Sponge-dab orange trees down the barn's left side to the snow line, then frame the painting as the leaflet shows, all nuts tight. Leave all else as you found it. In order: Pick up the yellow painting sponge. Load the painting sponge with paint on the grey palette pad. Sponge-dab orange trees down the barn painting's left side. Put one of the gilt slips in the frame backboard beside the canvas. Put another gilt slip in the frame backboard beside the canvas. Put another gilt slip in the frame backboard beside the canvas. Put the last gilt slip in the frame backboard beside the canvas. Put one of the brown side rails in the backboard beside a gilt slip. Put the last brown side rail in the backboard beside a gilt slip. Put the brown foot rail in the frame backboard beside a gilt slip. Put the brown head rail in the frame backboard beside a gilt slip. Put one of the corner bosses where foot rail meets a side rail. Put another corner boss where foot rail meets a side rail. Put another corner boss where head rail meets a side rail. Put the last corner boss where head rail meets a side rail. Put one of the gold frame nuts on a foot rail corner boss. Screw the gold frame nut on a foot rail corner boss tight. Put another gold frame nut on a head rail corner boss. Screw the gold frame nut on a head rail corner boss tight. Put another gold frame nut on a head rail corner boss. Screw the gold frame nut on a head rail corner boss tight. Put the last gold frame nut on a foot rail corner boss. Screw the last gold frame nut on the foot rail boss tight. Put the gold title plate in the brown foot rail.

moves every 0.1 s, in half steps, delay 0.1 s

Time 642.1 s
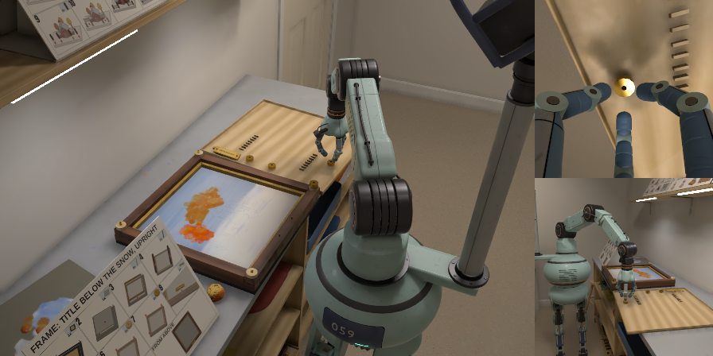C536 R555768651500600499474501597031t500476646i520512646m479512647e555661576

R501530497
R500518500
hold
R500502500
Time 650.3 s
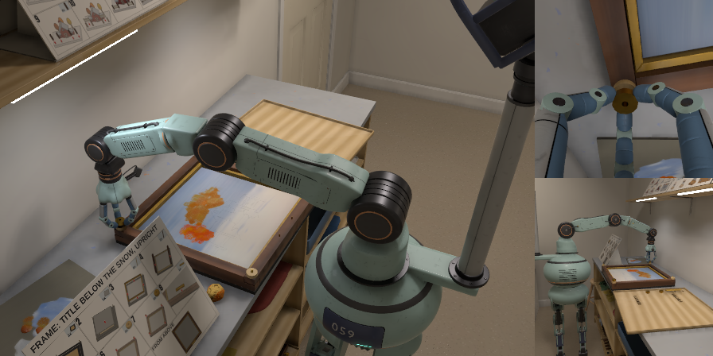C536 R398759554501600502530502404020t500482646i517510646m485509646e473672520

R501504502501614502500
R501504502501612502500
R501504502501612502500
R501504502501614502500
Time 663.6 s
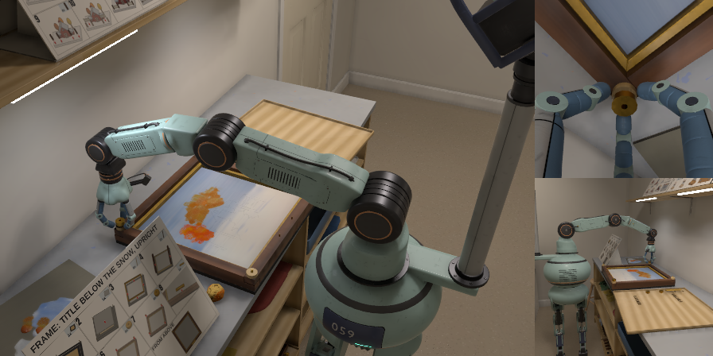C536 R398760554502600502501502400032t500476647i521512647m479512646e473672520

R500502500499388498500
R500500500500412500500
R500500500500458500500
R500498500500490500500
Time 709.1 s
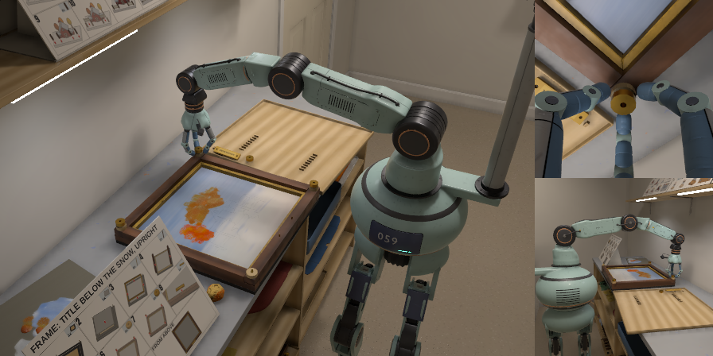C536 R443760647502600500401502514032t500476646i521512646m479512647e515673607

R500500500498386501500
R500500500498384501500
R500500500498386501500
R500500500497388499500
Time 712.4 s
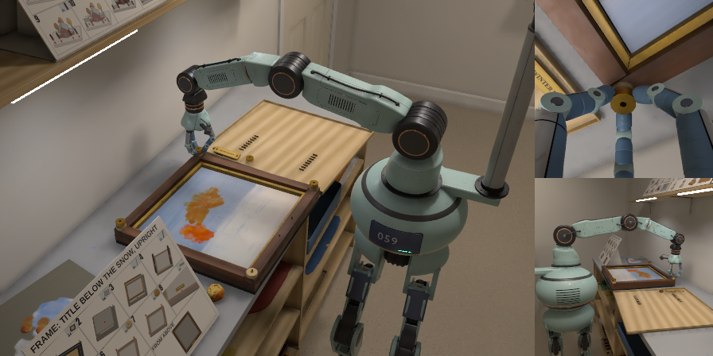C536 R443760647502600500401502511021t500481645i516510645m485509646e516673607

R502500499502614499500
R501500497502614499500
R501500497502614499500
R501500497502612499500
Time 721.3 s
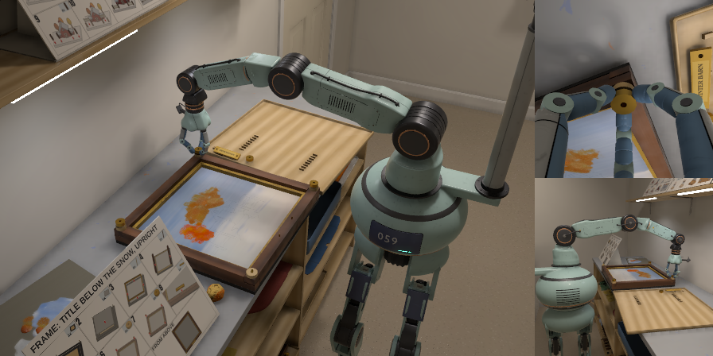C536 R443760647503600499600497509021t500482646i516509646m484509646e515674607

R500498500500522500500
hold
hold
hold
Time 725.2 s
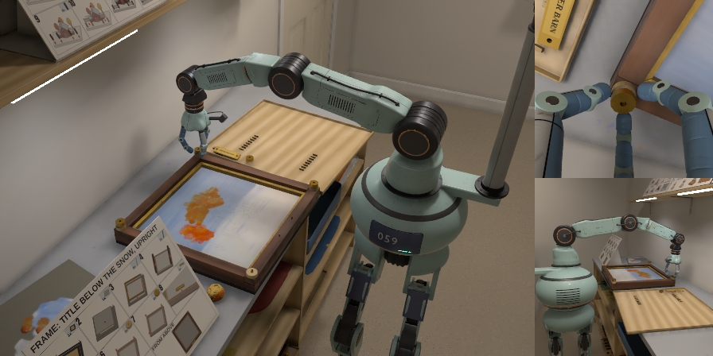C536 R443760647502600500460501408032t500476646i521512646m479512646e515673607

R500500500498386501500
R500500500498386501500
R500500500498386501500
R500500500498412501500
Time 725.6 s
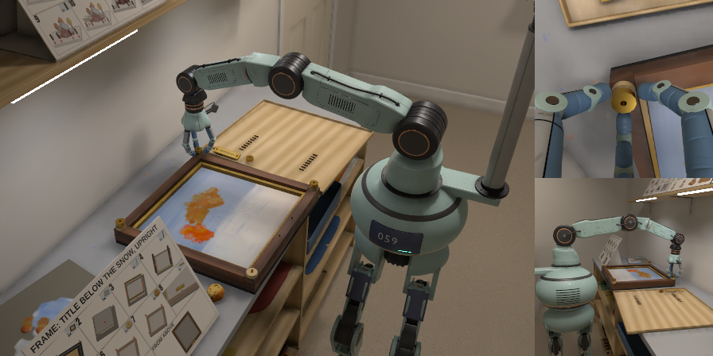C536 R443760647502600500545499410032t500476646i521512646m479512646e515673607

R500500500498458501500
hold
hold
hold
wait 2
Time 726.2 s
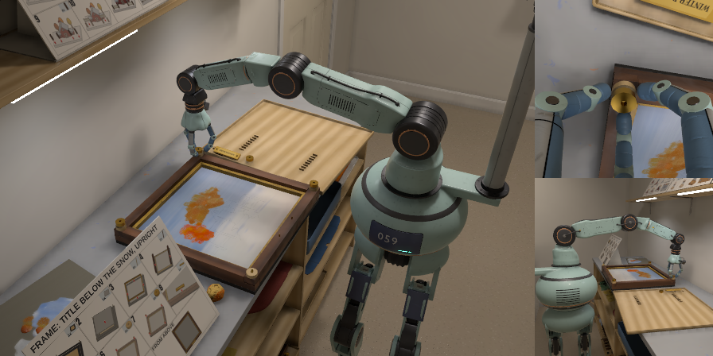C536 R443760646502600499569498427032t500476646i521512646m479512646e515673607

R500502500
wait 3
Rt500504500i497498500m504498500
hold
Rt500504500m504498500
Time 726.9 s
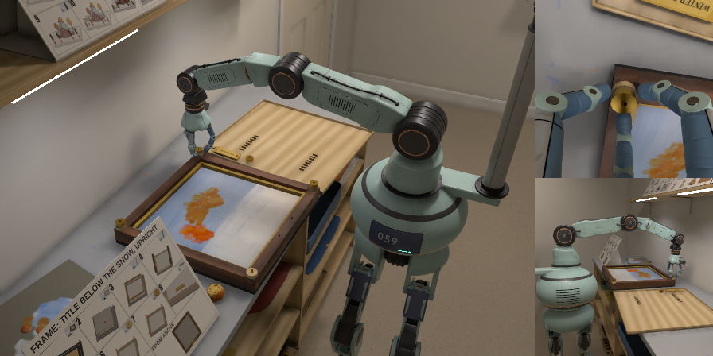C536 R443760646502600499568498427031t500477646i521512646m480512646e515673607

Rt500499500i497498500m503498500
Rt500499500i497498500
Rt500505498i496497498m505497497
Rt500515494i485491491m516491490
Rt500521489i476487484m525486483
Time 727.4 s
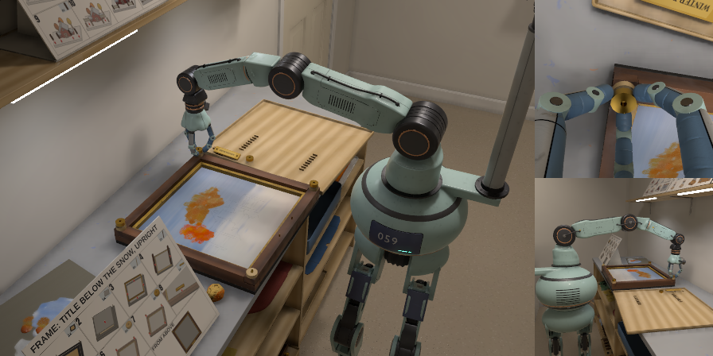C536 R443760646502600499568498427022t500480646i517509646m485509646e515673607

R500500500502524499500t500520490
R500500500502566499500
R502500499502596499500
R502500499502604499500t500520490i474488484m524484484
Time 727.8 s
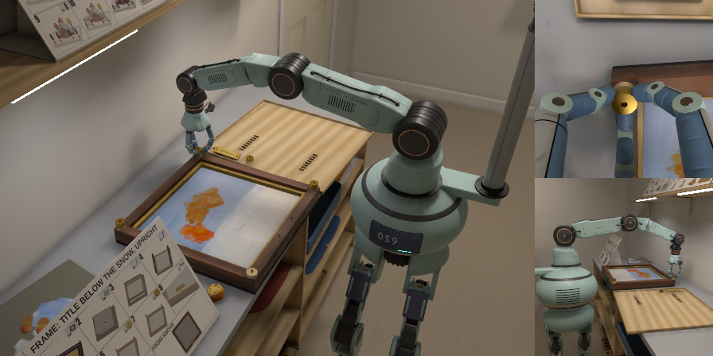C536 R443760647502600500541499409019t500482645i517507645m486510645e515674607

R500498500502606499500t500521488i472489482m525482481
R500498500502606499500
R500498500502604499500i472490482m525481481
R502498499502606499500
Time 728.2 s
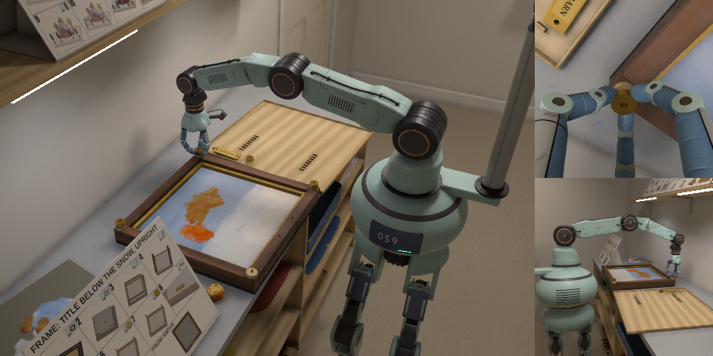C536 R443760647502600500462501407019t500482645i517506645m487510645e515674607

R502498499502606499500
R500498500502604499500i472491483
R500498500502592499500
R500498500500572500500
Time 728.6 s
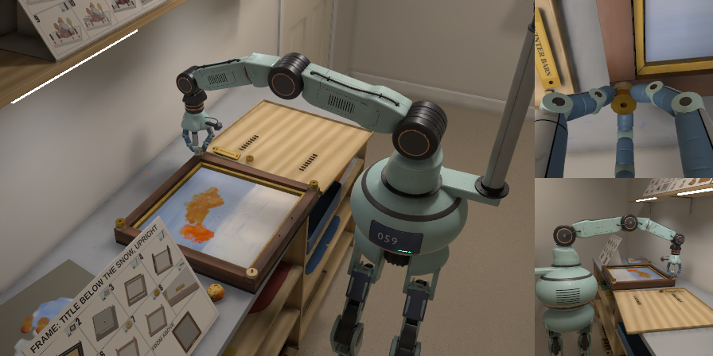C536 R443760647503600500408502461019t500482645i516507645m486510645e515674607

R500498500500556500500
R502498499502552499500i471492482m525480480
R500498500502550499500
R500498500500550500500
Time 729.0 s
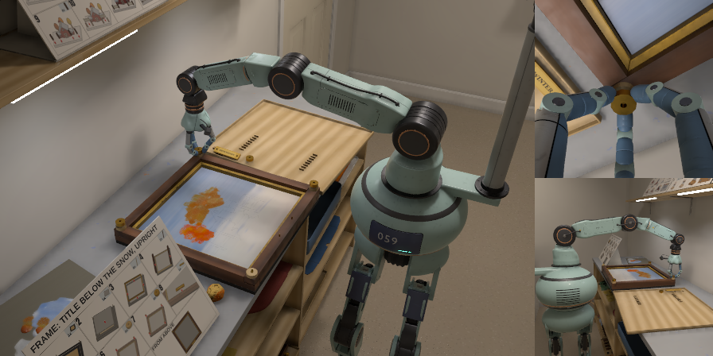C536 R443760647502600500400502504019t500482645i516508645m485509645e515673607

R500498500500550500500i472491483m525481481
R500498500500548500500
R500498500502550499500
R500498500502552499500
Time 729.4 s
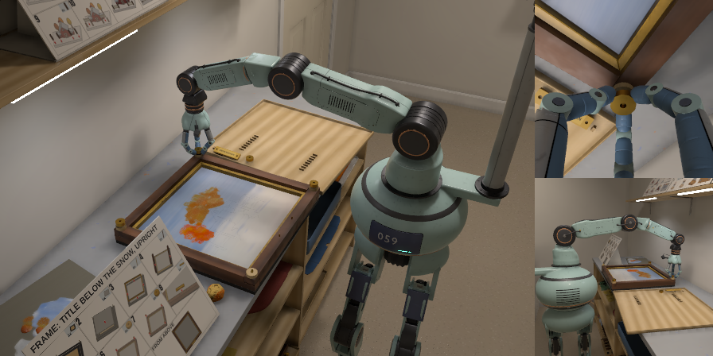C536 R443760647502600500409502542019t500482645i515508645m485509645e515674607

R502498499500550500500
R503498501500550500500
R501498502500548500500
R502498499500548500500t500521488i473492483m527482480
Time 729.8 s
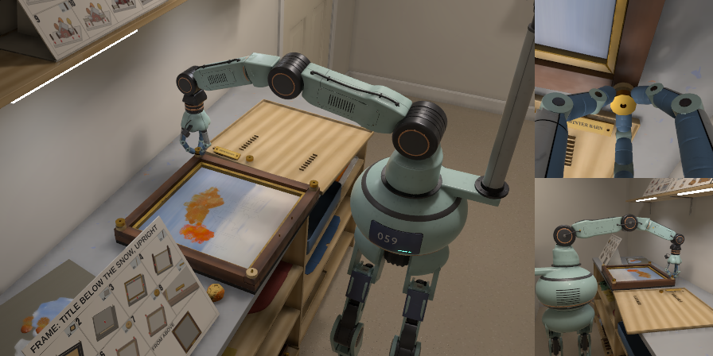C536 R443760647502600500431502573019t500482645i515508645m484509646e515673607

R502498499500550500500
R502498499502552499500
R502498499502550499500
R502498499500550500500
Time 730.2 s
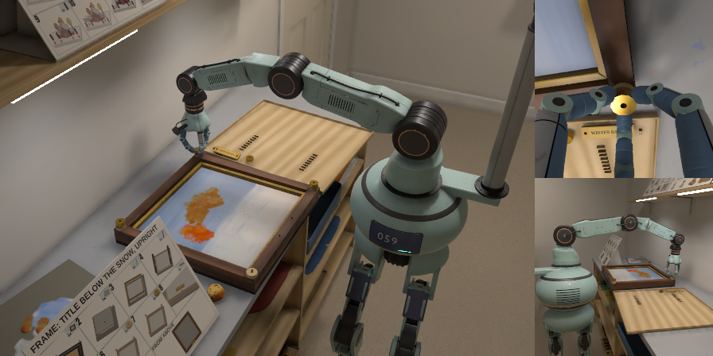C536 R443760647502600500464501593019t500483645i515509645m485510646e515673607

R502498499500550500500
R502498499500550500500
R502498499500542500500t500520489i470495483m525478480
R501498502500530500500
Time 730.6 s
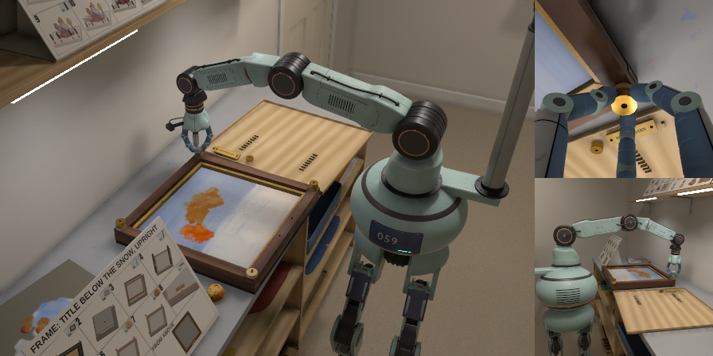C536 R443760646502600500500500600019t500484644i517506645m487513645e515673607

R501498502500522500500i469498483m523474479
R502500499500492500500
Ri468499483m522472479
Ri475489484
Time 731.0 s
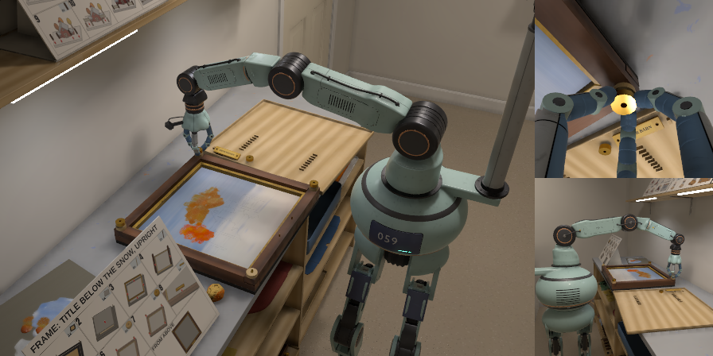C536 R443760647502600500505500600019t500483645i510515644m488513645e515673607

Ri479485485m521474480
Rt500521488i494482493m521474479
R499500498t500521488i501482497m518475481
Ri502482497
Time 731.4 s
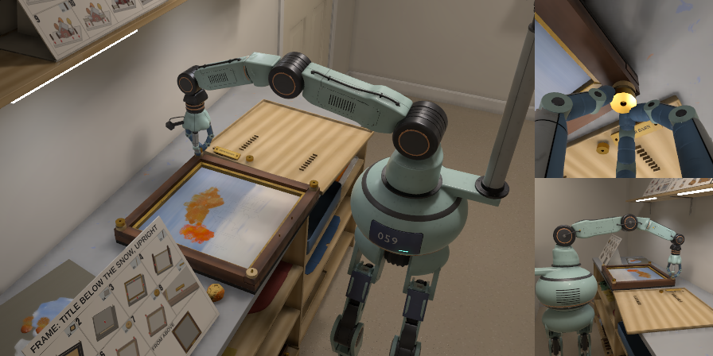C536 R444760647502600499504500600017t500481645i498516639m489510645e516673607

Rt500523488i502482498
Ri501481497
Rt499522488i501482497m519480483
Rt500511495i499493498m510491493
Rt500500499i499500500m500501500
Rt500498500i502501500m498501500
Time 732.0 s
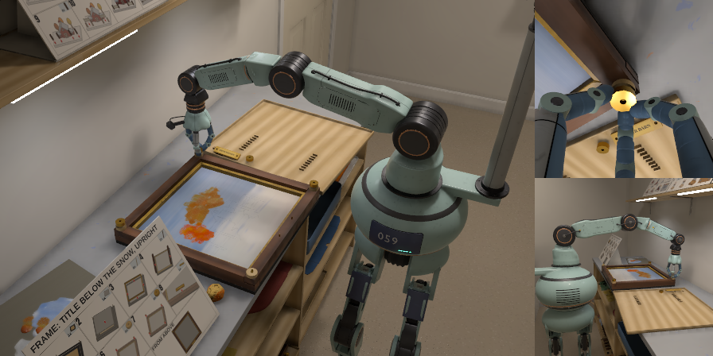C536 R444760647502600499505500600017t500480646i501516641m489509644e516673608

Rt500496500i504501500m496501500
Rt500496500i505501500
Rt500498500
Rm499500500
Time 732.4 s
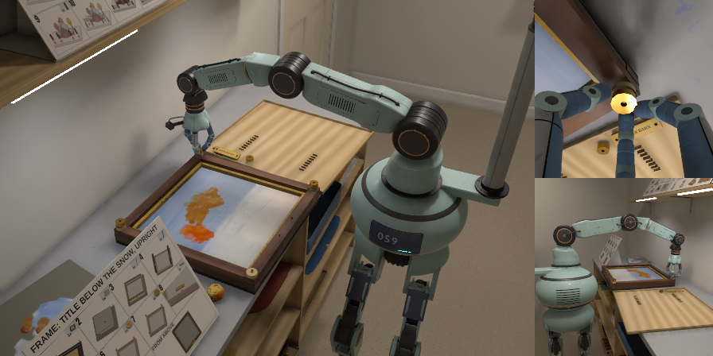C536 R444760647502600500504500600026t500476646i504519641m485512645e516673607

Rt500501500i502499500
Rm499499499
Ri501498500m500499499
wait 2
R499500498500478500500
R498498496500446500500
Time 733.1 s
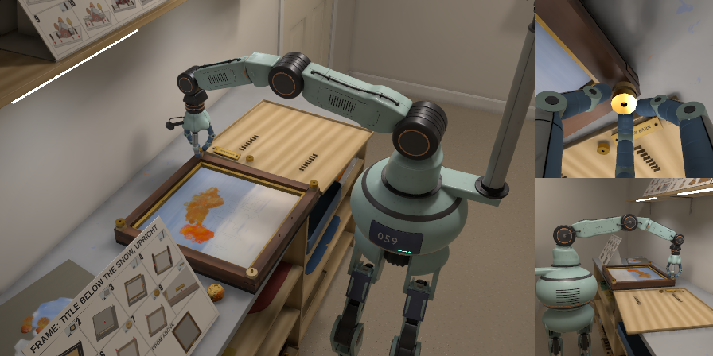C536 R444760647502600500498500600026t500477646i506519641m484512644e515673607

R498498496498448501500i500498501
R498498496498476501500
R499500498500494500500i499496500m501500500
Rm502500500
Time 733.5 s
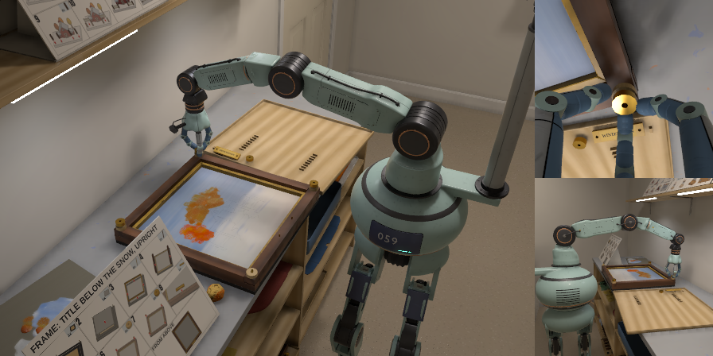C536 R443760646502600499474501597027t500477646i507519642m483512645e516673607

Rt500499501i501496500m496501502
Rt500503501i513492505
hold
Rt500505500
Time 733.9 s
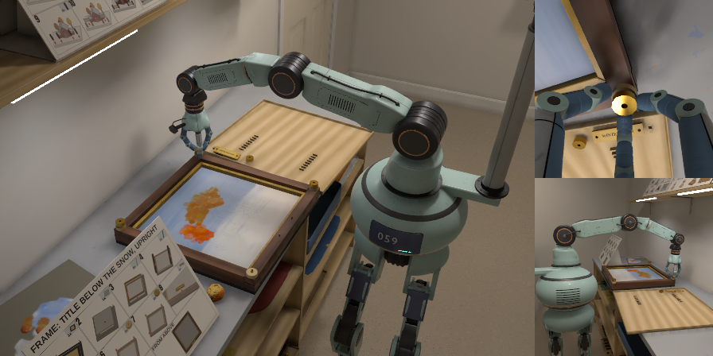C536 R443760646502600500474501597028t500478647i514515645m480513646e515673607

Rt500502499i499496499m503497499
Rt500510496i486491494m514491494
Rt500502500i497498500m504498500
Rt500502500i496498499m504498499
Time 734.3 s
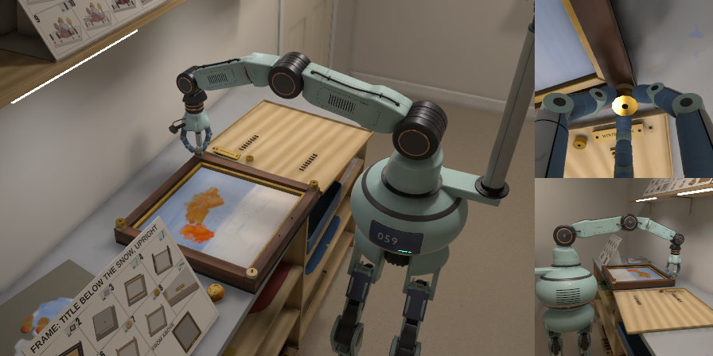C536 R443760646502600500474501597021t500483645i516509646m482510646e515673607

Rt500511495i485492492m515492492
R500500500t500519489i475486483m525486483
Rt500517490i476487484m523487485
Rt500515492i478489486m522488487
hold
R500498500500512500500t500516492i478489486m523487486
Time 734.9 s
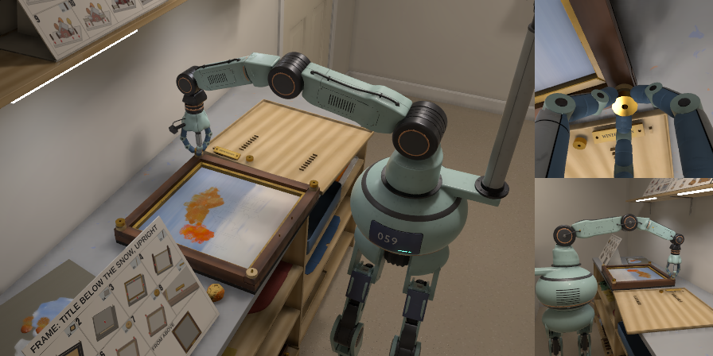C536 R443760646502600500474501597019t500485645i515508645m483510645e515673607

R500498500500532500500
R500498500500546500500
R500498500502550499500t500515492i476492486m521485487
R500498500502548499500i476494486m519483487
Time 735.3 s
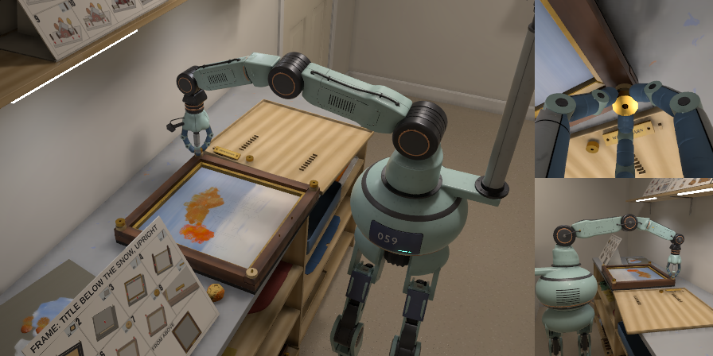C536 R443760646502600499495501600019t500485645i517505645m485512645e515673607

R500498500500548500500t500514492i475496487m517482488
R500498500500540500500i475498487m515480487
R500500500500498500500i474501488m513477488
hold
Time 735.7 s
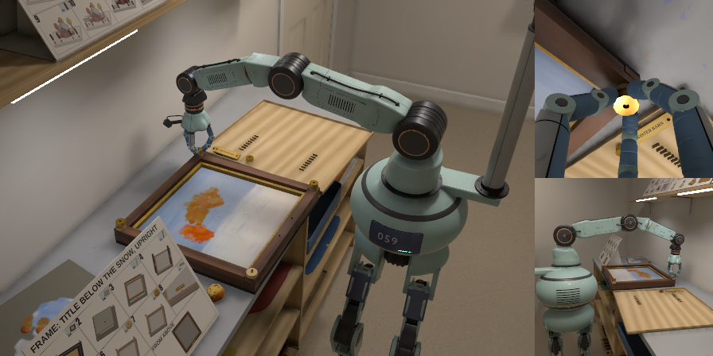C536 R443760646502600499528500596020t500485645i517502645m487516645e515674607

Ri474503488m512475488
hold
Ri473504487m512474487
Rt501513493i476501488m514478488
Rt500506497i491498496m507492496
Rt500499500i501500500m500501500
Rt500497500i502502500m498501500
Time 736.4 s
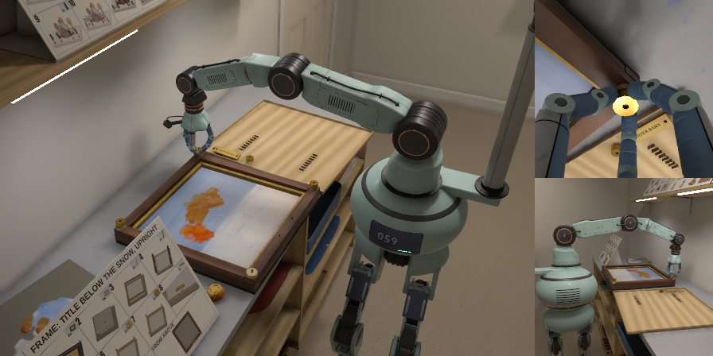C536 R443760646502600499521500598021t500484645i518503645m486516645e515674607

Rt500496500i503503500m496501500
Rt500496500m496501500
hold
Rt500498500i501502500m499499500
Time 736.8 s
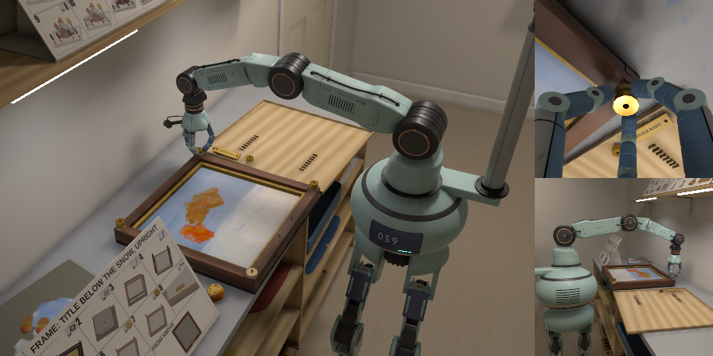C536 R443760646502600499521500598030t500479645i521505645m482518645e515673607

Rt500497501i501505501m498497501
Rt500497501i501506501m497497501
Rt500497501i501505501m497497501
R503484501
R505460502500498500500m498499500
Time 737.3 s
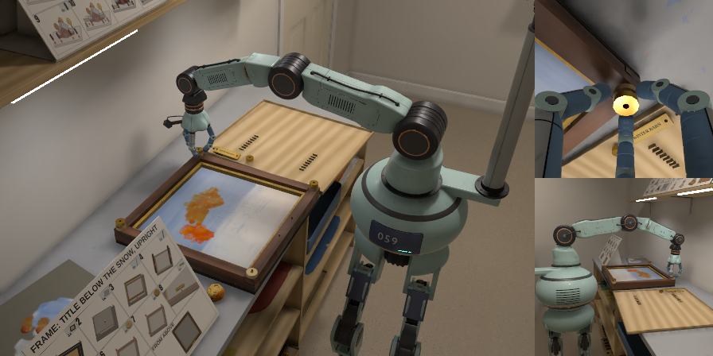C536 R443760646502600499521500598034t500475646i522511646m479514646e516672607

R532452508500490500500t500499500i500501500
R570460516500478500500
R602474524501470502500
R613490527501466502500
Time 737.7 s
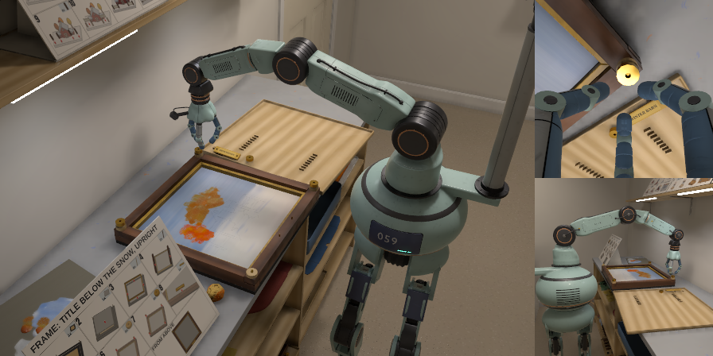C536 R451752648502600500513500599035t500474646i522512646m478513646e520659607

R616498528500464500500
R612500525499464498500
R594500522499470498500
R568500515500480500500
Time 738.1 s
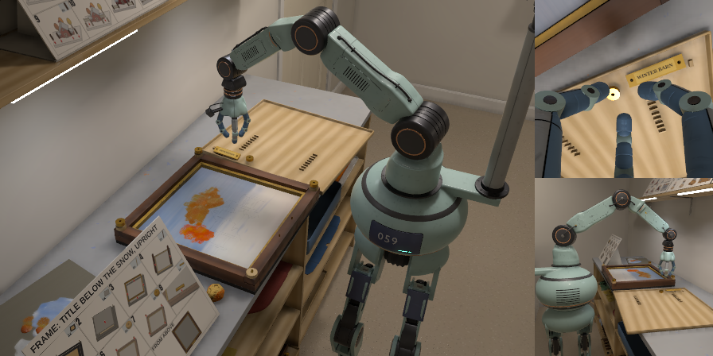C536 R476751654500600500486500599035t500474646i522512646m477513646e532640608

R539502508502488499500
hold
hold
R500500500499500498500
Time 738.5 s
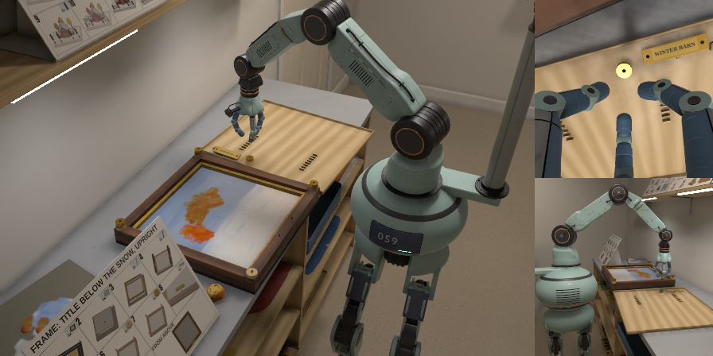C536 R486751656500600500475500597035t500474646i522512646m477513646e536635609

hold
R501506502m501499500
R500524500t500507498i492496497m509495497
R500546500500498500500t500501500i499500500m501499500
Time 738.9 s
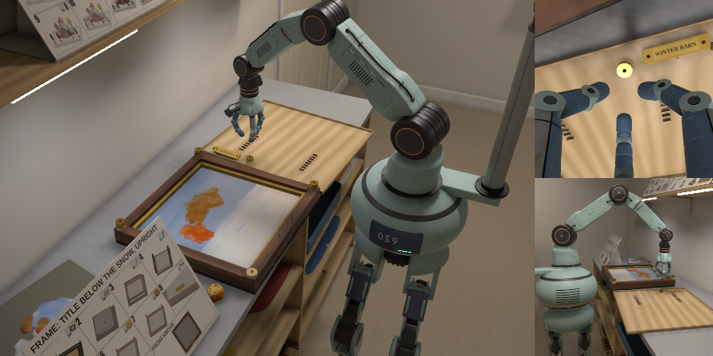C536 R486751656501600500475500597035t500474646i522512646m478513646e536636609

R501568502t500508497i490494496m510494496
R502576504t500499501i501501501m500500501
R501566502t500498502i503502502m497502502
R500550500t500496502
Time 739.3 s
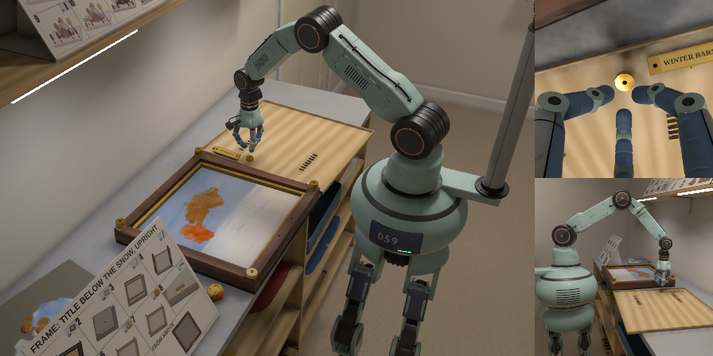C536 R486765656501600500475501597020t500480645i515509644m485509644e532643613

R502536499
R500522500501498502500
hold
hold
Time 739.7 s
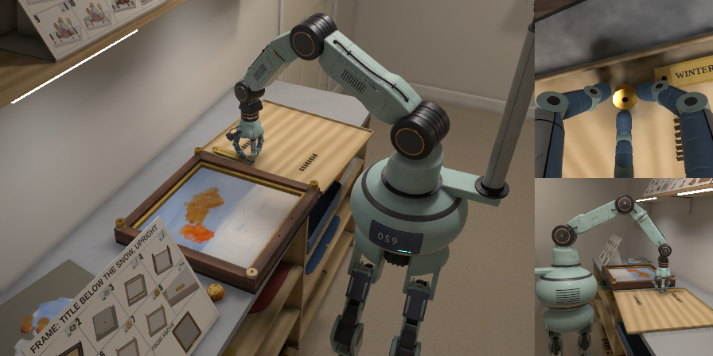C536 R486773656501600500474500597031t500476647i520512646m480512647e530648615

R500500500t500502500i498499500m502498500
Rt500505500i496498500m505497500
Rt500505500
Rt500505500i496497500m504498500
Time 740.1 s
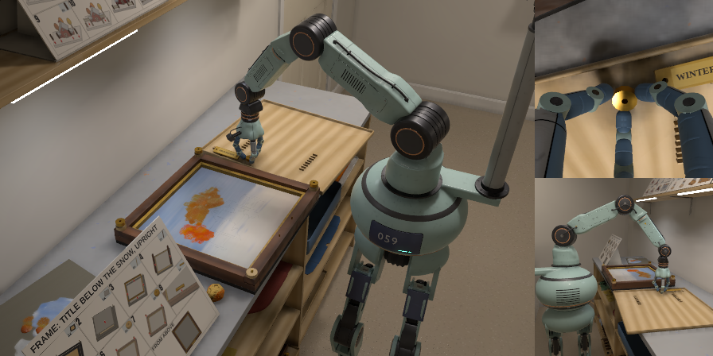C536 R486773656500600500474500596025t500480647i518511647m483510647e530648615

Rt500502499i497498498m503498498
Rt500505497i493496496m507496496
Rt500507496i490494494m510495494
Ri491494496
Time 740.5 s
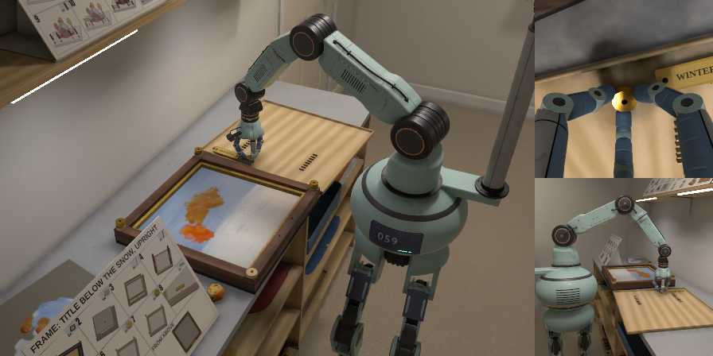C536 R486773656500600500474500596021t500481646i517510646m484509646e530648615

Rm509496496
Rm508496496
hold
hold
R500474500
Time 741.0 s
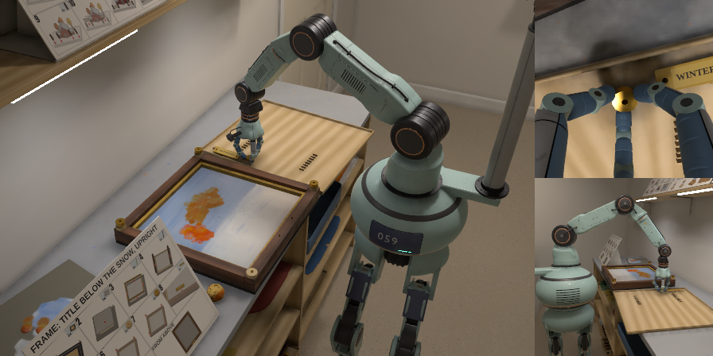C536 R486773656500600500474500596021t500481646i517510646m485508646e530648615

R499444498
R501412490500492500500
R504398477499480498500
R502420446499454498500i490494495
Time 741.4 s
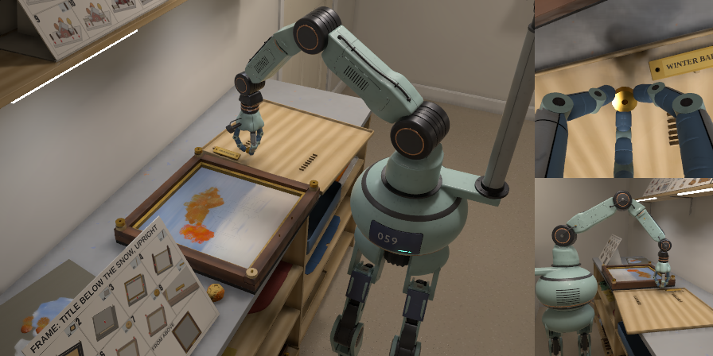C536 R486762655500600500471500596021t500481646i517510646m485508646e533641611

R502458417499428498500t500507497m509496496
R502482403500416500500
R503494401497414499500
R504500402497416499500
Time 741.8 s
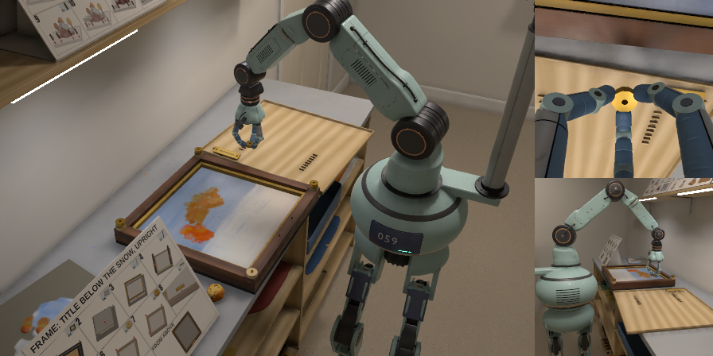C536 R487750640500600501430499571021t500481646i517510646m485508646e537629599

R504500402500416500500
R504498402500416500500
R504498402499414498500
R504500402499414498500
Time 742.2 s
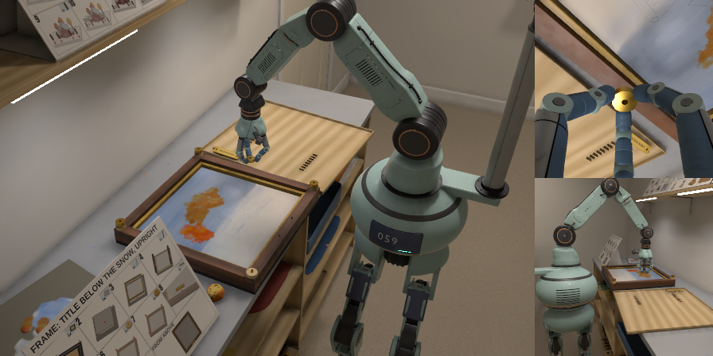C536 R488750618500600501401500514021t500481646i517510646m485508646e538623587

R504500402499414498500
R503500401497414499500
R504498402497416499500
R504498402498416501500
